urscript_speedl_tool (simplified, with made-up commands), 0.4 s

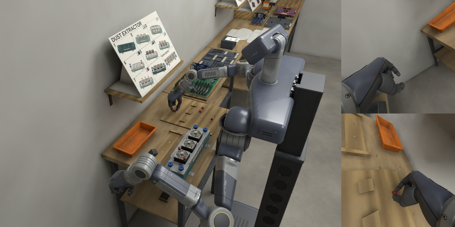R 17 1036 1442, 0 100 0, -95 0 -32, 1, tips 16 35 124, 16 58 125, 6 44 67, -10 41 60, -21 41 54. L -184 911 724, 0 100 -1, 89 -1 -45, 11, tips 15 -29 125, 15 -65 126, 7 -44 74, -10 -40 66, -21 -39 60. Base. Camera 1064, -1 59 80, 100 1 0

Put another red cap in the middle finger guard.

right: speedl(in_tool([0.145, 0.022, -0.120, 0.00, 0.00, 0.00]), a=5)
right: rq_move(255)
right: set_thumb([0.000, 0.000, 0.000])
right: set_index([0.000, 0.000, 0.000])
right: set_middle([0.000, 0.000, 0.000])
right: set_ring([0.000, 0.000, 0.000])
right: set_little([0.000, 0.000, 0.000])
left: speedl(in_tool([0.000, 0.000, 0.000, 0.00, 0.00, 0.00]), a=5)
left: rq_move(228)
left: set_thumb([0.000, 0.000, 0.000])
left: set_index([0.000, 0.000, 0.000])
left: set_middle([0.000, 0.000, 0.000])
left: set_ring([0.000, 0.000, 0.000])
left: set_little([0.000, 0.000, 0.000])
set_base([0.000, 0.000, 0.000])
